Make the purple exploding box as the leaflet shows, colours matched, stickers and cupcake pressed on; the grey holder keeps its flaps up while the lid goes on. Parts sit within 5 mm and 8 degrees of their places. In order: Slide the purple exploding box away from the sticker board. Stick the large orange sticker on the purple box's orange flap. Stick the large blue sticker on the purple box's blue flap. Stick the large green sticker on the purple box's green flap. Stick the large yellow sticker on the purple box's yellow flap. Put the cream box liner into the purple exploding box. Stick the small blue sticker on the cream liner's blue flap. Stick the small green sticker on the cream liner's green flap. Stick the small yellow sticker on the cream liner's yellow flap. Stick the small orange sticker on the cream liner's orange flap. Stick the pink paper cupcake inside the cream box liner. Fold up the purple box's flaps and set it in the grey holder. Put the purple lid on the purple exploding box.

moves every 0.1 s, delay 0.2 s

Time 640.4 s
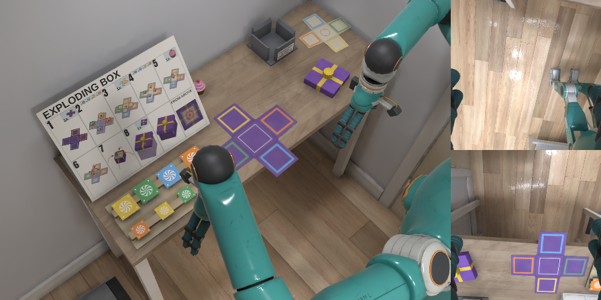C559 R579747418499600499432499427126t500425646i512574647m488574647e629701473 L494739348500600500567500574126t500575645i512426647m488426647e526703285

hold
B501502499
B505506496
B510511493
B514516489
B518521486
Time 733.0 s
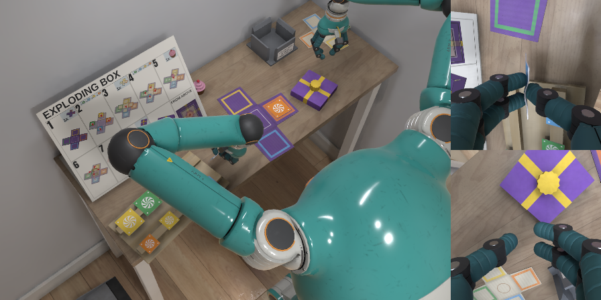C559 R575779506500600500401500485016t500483645i512516646m488516646e639702473 L499790424473592530561540431000t500507645i512493646m488494646e454705371

L546500527501504500500e538500541
L545500526501504500500t500493497i500507497
L539506522501504500500
L532512518501503500500
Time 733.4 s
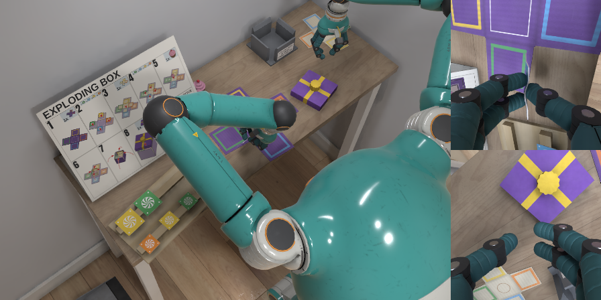C559 R575779506500600500401500485016t500483645i512516646m488516646e640702473 L519791436475591533556541428000t500507645i512493646m488494646e469705391

L524515515501502500500
L518516511501502500500
L510511506
hold
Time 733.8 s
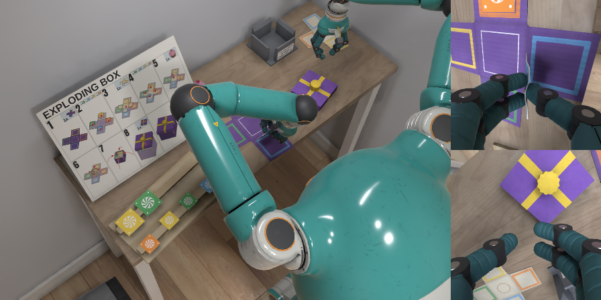C559 R575779506500600500401500485016t500483645i512516646m488516646e639702473 L532796444475591534553542426000t500507645i512494646m488494646e481710403

hold
hold
L500503498t500495498i500505498m500504498
L501506497500501500500t500498499i500502499m500501499
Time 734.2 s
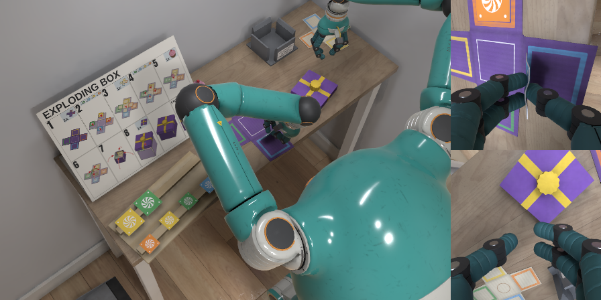C559 R575779506500600500401500485016t500483645i512516646m488516646e639702473 L534798445476591535552542426000t500507645i512494646m488494646e484712405

L501506498t500501500i500499500m500499500
L500505500t500502500i500498500m500498500
L500504500t500504500i500496500m500497500
L500502500t500505500i500495500m500495500
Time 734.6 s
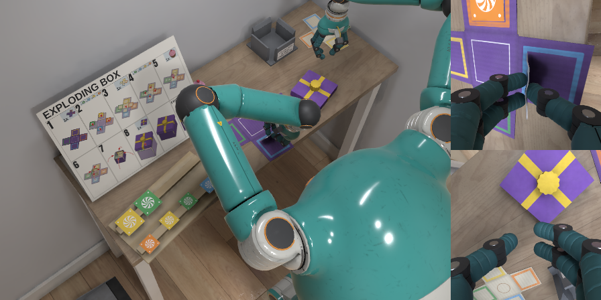C559 R575779506500600500401500485016t500483645i512516646m488516646e640702473 L534800444476591535551542425000t500508645i512493646m488493646e484714405

Lt500511500i500490500m500490500
Lt500512501m500491501
L499500501t500511501i500494501m500493501
L499500501499500500500t500507500
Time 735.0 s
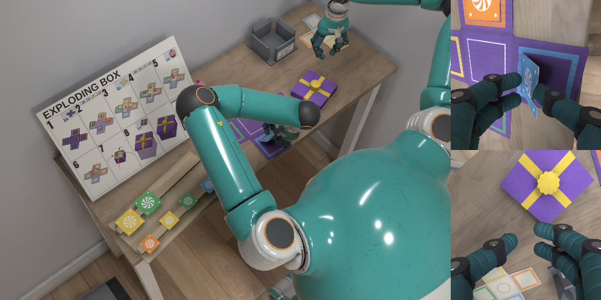C559 R575779506500600500401500485016t500483645i512516646m488516646e640702473 L534801444476591535551542425013t500516645i512486646m488486646e484714405

L500501500497500498500t500504500
L501502499495500496500i500499500
L500503499491500494500t500499500
L500505499488500493500
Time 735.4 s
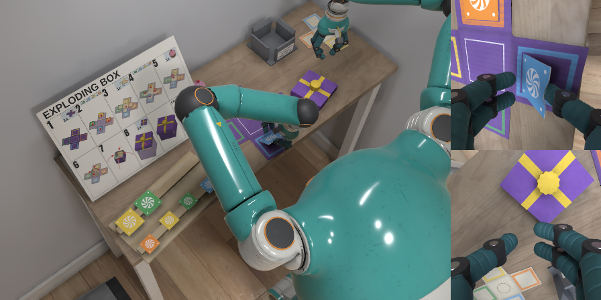C559 R575779506500600500401500485016t500483645i512516646m488516646e640702473 L534801444478592532552539424026t500525645i512482647m488482647e483715405

L501508499487500491500t500497500e492507497
L502509498486500490500e491511497
L503510497486500490500t500497500e491517498
L503511496487500491500e495517500
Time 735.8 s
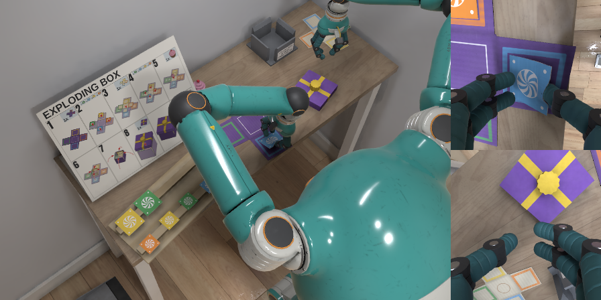C559 R575779506500600500401500485016t500483645i512516646m488516646e640702473 L535804443489598515556519419025t500523645i512481647m488482647e479717404

L502508497492500494500t500498500
L501502499497500498500
Lt500499500
Lt500499500
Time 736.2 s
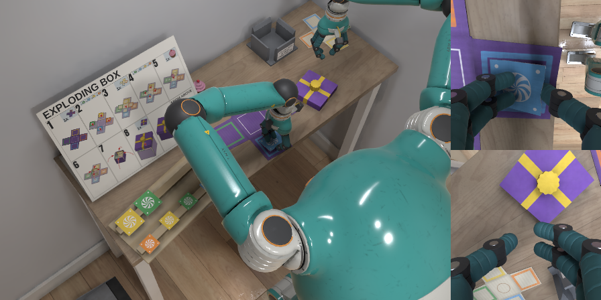C559 R575779506500600500401500485016t500483645i512516646m488516646e640702473 L536808442500600500557500418022t500521645i512481647m488482647e477723403

hold
hold
L498500501500502500500
L496500501500503500500
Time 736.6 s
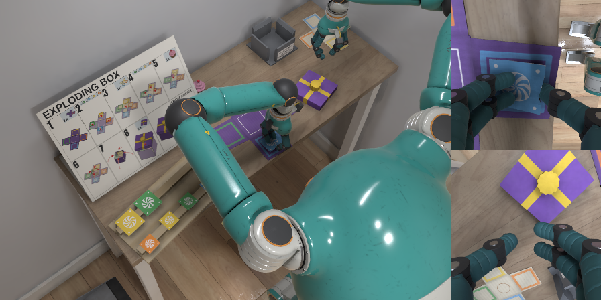C559 R575779506500600500401500485016t500483645i512516646m488516646e640702473 L536808442500600500557500418021t500520645i512481647m488482647e477724403

L497500500500502500500
hold
Lt500501500
hold
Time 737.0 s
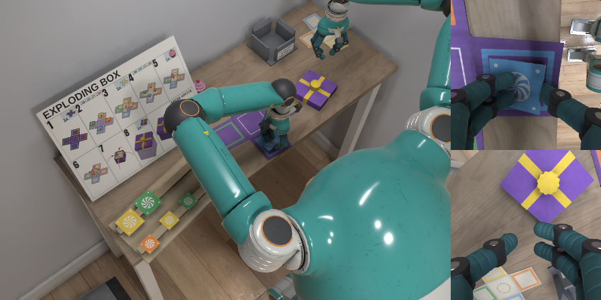C559 R575779506500600500401500485016t500483645i512516646m488516646e640702473 L535808442500600500554500416021t500520645i512481647m488482647e476724403

hold
L500501501499499499500
L500503501497498498500
L500504500496498498500
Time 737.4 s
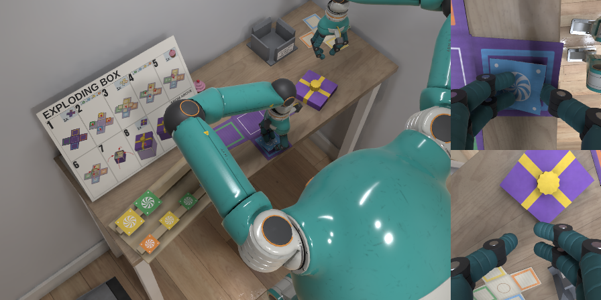C559 R575779506500600500401500485016t500483645i512516646m488516646e640702473 L535808442500600500554500416022t500520645i512481647m488482647e476724403

L500504500496499498500
L500504500497500498500m500499500
hold
Lm500498501
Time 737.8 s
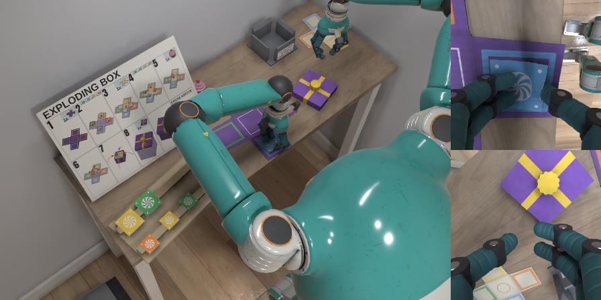C559 R575779506500600500401500485016t500483645i512516646m488516646e640702473 L535808442503600495556494418021t500521645i512482646m488482646e476725403

Li500498501
L501504498t500504500i500493501m500492501
Lt500509500i500488501m500487501
L502504497t500510500i500487501m500486501
L503504495t500511500i500486502m500486501
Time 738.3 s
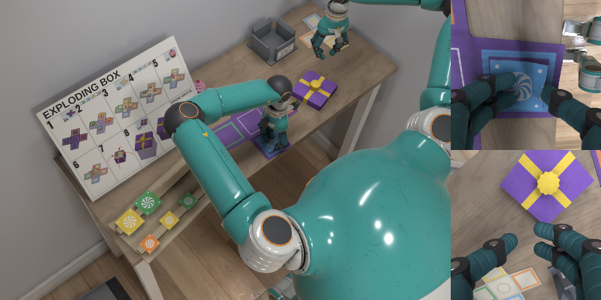C559 R575779506500600500401500485016t500483645i512516646m488516646e640702473 L535808442504600495556494418022t500521645i512482646m488482646e476726403

L503503495t500508500i500486502m500486502
L501504497t500501500i500489502m500489502
L500504499t500497500i500491502
L499500500i500492502m500493502
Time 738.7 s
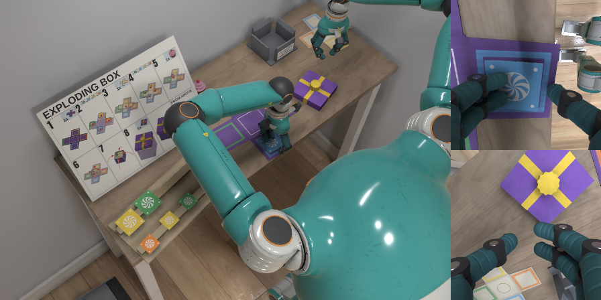C559 R575779506500600500401500485016t500483645i512516646m488516646e640702473 L536808441504600495556494417042t500531645i512473645m488472645e476726403

L500497499i500493503
L503497497498501499500i500496502m500497502
L506499495497501498500i500500501m500504500
L505503496i500506499m500508499
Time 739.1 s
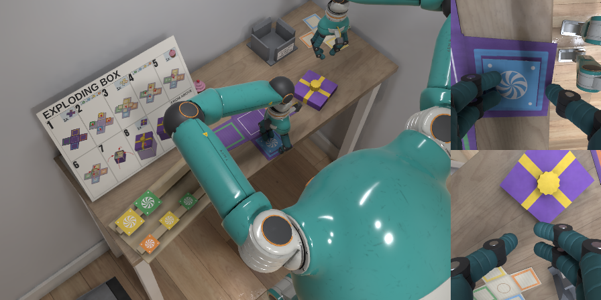C559 R575779506500600500401500485016t500483645i512516646m488516646e640702473 L536807440504600495556493417046t500529645i512466647m488465647e476725403

L503507498i500508499
L501507499499501500500i500509498
Li500509499m500502500
L501502498i500508499
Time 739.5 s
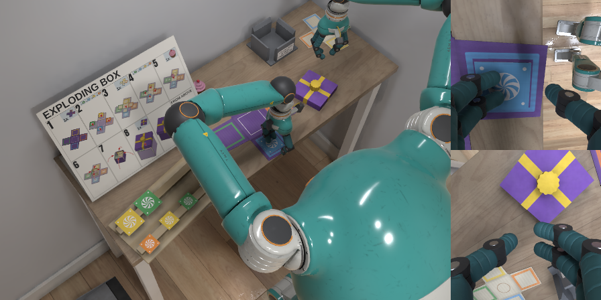C559 R575779506500600500401500485016t500483645i512516646m488516646e640702473 L538807439505600493555491417042t500528645i512467647m488471647e476726403

L500498499i500508500
L496497506
L491499513i500499500
L493504510i500497500
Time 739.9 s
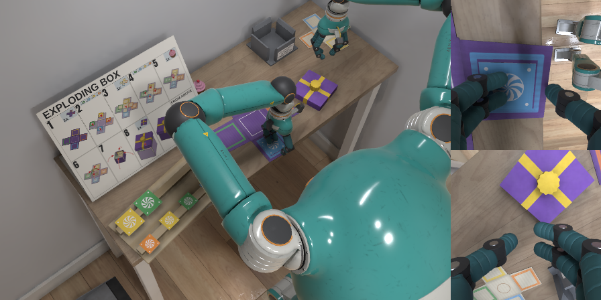C559 R575779506500600500401500485016t500483645i512516646m488516646e640702473 L538807439505600492555490417037t500528645i512475646m488473647e476726403

L498507504
hold
Li500497501
L500500499499500499500m500498501
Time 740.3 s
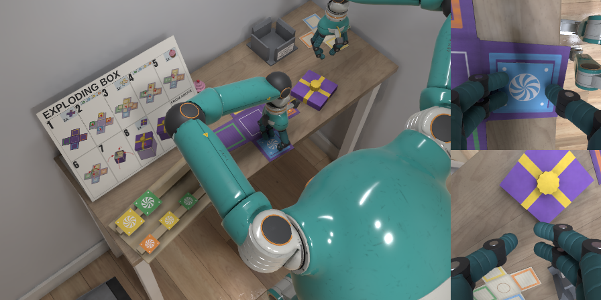C559 R575779506500600500401500485016t500483645i512516646m488516646e640702473 L535808443505600492555490417036t500528645i512475646m488474646e476727403

L502497496i500496501
L510497484i500497501m500498501
L517499473i500499500m500499500e502492500
L513504480i500501500m500500499e503495501
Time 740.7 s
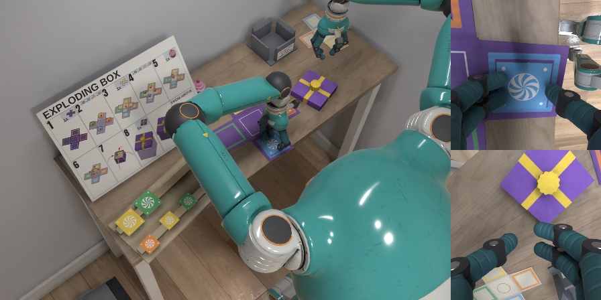C559 R575779506500600499401500485016t500483645i512516646m488516646e640702473 L536808442506599491555489417038t500528645i512473646m488473647e476727403

L505507493500500500500m500501500e503501502
Le500505501
hold
L500501499
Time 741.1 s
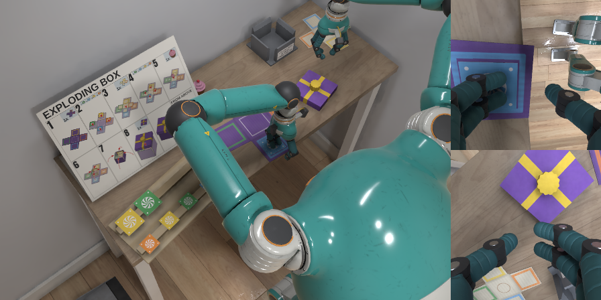C559 R575779506500600500401500485016t500483645i512516646m488516646e639702473 L540808435506600492555490417038t500528645i512473646m488473646e477725403

L500496499
L500487499i500500501
L500480500
L500486500
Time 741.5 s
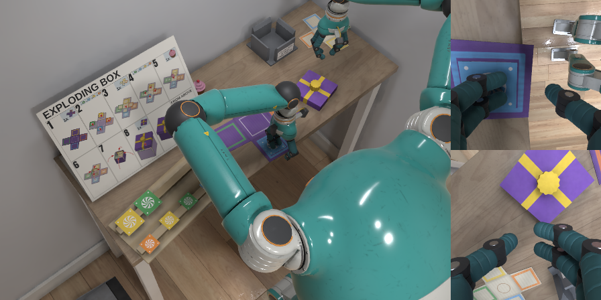C559 R575779506500600500401500485016t500483645i512516646m488516646e640702473 L541807435506599492555490417038t500528645i512473646m488473647e476725403

L500495500
Li500500499
hold
L497499499t500496501i500504500m500504500
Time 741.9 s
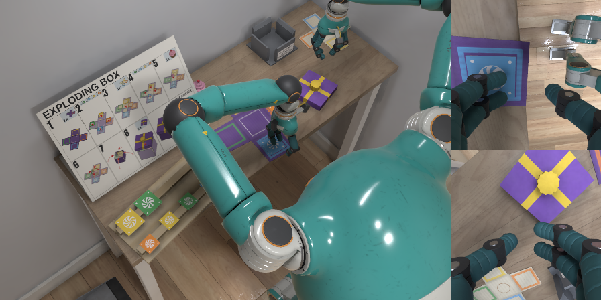C559 R575779506500600500401500485016t500483645i512516646m488516646e640702473 L541801435506599491555489417038t500528645i512473647m488473647e476722402

L484492492503498502500t500497499i500503499m500503499
L470486484506496504500t500490497i500508498m500508497
L461489479507495505500t500497499i500502499m500502499e471481471
L457496477505496505500t500493498i500505499m500506499e469486467
